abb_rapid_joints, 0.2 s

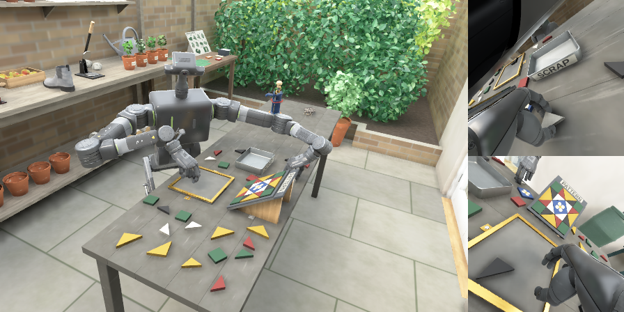R joints 89 46 -74 136 63 -76 49, 389 -68 55, 0 0 -100, 75 66 0, 44, tips 15 17 125, 24 77 126, 6 76 126, -10 41 64, -22 40 58. L joints 87 57 -70 57 112 -113 -116, 482 433 15, 0 0 -100, 55 84 0, 22, tips 15 -27 124, 24 -66 125, 6 -64 125, -10 -40 64, -21 -39 58. Torso joints 181. Base. Camera 1507 -431 823, -78 40 -48, 42 90 7
T_ROB_R: MoveAbsJ [89.1,46.2,-74.4,136.4,63.3,-75.6,49.2], vmax, fine, tool0;
T_ROB_R: g_MoveTo 44.4;
T_ROB_R: Set_thumb [14.9,17.2,124.7];
T_ROB_R: Set_index [23.7,76.7,125.6];
T_ROB_R: Set_middle [6.4,76.5,125.5];
T_ROB_R: Set_ring [-10.2,41.1,64.1];
T_ROB_R: Set_little [-21.8,39.5,58.0];
T_ROB_L: MoveAbsJ [86.6,56.6,-70.0,57.0,111.8,-113.2,-116.5], vmax, fine, tool0;
T_ROB_L: g_MoveTo 22.3;
T_ROB_L: Set_thumb [15.4,-27.2,124.2];
T_ROB_L: Set_index [23.8,-65.5,125.1];
T_ROB_L: Set_middle [5.8,-63.5,124.9];
T_ROB_L: Set_ring [-9.8,-40.2,63.9];
T_ROB_L: Set_little [-21.0,-39.1,57.7];
Set_torso [181.0];
Set_base [0.0,0.0,0.0];

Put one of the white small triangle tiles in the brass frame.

T_ROB_R: MoveAbsJ [89.9,44.4,-75.4,132.7,55.2,-88.3,70.2], vmax, fine, tool0;
T_ROB_R: g_MoveTo 44.9;
T_ROB_R: Set_thumb [15.1,16.8,123.9];
T_ROB_R: Set_index [24.1,76.1,124.9];
T_ROB_R: Set_middle [6.3,75.9,124.8];
T_ROB_R: Set_ring [-10.2,40.7,65.0];
T_ROB_R: Set_little [-21.4,39.4,58.5];
T_ROB_L: MoveAbsJ [87.4,57.3,-69.4,59.2,112.7,-113.7,-114.0], vmax, fine, tool0;
T_ROB_L: g_MoveTo 7.3;
T_ROB_L: Set_thumb [16.2,-41.2,120.7];
T_ROB_L: Set_index [22.9,-59.0,123.4];
T_ROB_L: Set_middle [5.8,-58.0,123.0];
T_ROB_L: Set_ring [-9.8,-40.2,61.0];
T_ROB_L: Set_little [-20.3,-39.2,55.8];
Set_base [0.0,-0.1,0.0];
